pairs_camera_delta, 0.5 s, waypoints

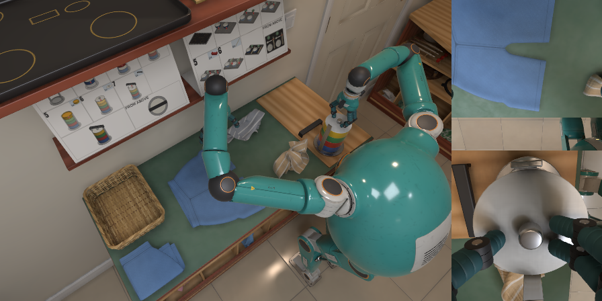R 479 -132 1231, 3 55 83, 59 67 -46, 37, tips 0 -27 145, 12 27 146, -12 27 146. L -21 -62 1081, 3 56 83, 84 -47 28, 126, tips 0 75 145, 12 -74 147, -12 -74 147. Base. Camera 1148, -3 -56 -83

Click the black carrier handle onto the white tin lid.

R: position x=-17 y=-35 z=-14 grip=+1 thumb thumb_x=+0 thumb_y=+0 thumb_z=+0 index index_x=+0 index_y=+0 index_z=+0 middle middle_x=+0 middle_y=+0 middle_z=+0 | base forward=+0 left=+0 turn_left=+0.0
